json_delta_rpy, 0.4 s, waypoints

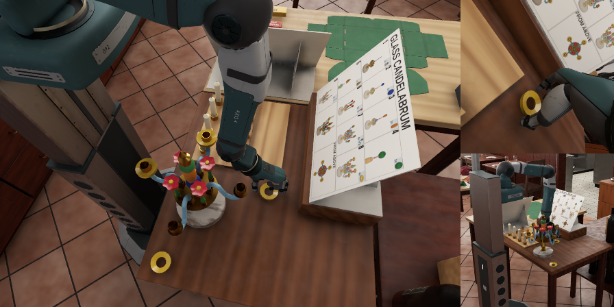R 487 -33 20, 2 -17 -98, 99 14 0, 47, tips 15 5 124, 15 89 126, 6 44 74. Base. Camera 474 -380 799, -15 50 -86, 98 21 -5

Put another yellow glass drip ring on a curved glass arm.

{"arm": {"position": {"x": 0.6, "y": 0.2, "z": -4.6}, "rotation": {"roll": 0.0, "pitch": -0.1, "yaw": 0.0}, "grip": 0.42, "thumb": {"thumb_x": 0.0, "thumb_y": 5.0, "thumb_z": 0.0}, "index": {"index_x": 0.0, "index_y": -4.0, "index_z": 0.0}, "middle": {"middle_x": 0.0, "middle_y": 0.0, "middle_z": 0.1}}, "base": {"forward": 0.2, "left": 0.0, "turn_left": 0.0}}
